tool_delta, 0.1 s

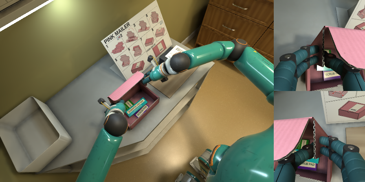R -27 631 395, -59 78 21, 60 25 76, 0, tips 0 -8 145, 12 7 145, -12 7 146. L -165 628 259, -23 77 59, 76 -24 61, 0, tips 0 7 145, 12 -7 146, -12 -7 146. Base. Camera 792, -9 88 46, 99 10 0

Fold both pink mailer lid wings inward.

R486499502500514497501t500523487i500483492m500482491 L487501499499515502500t500476485i500518492m500520491 B500500500
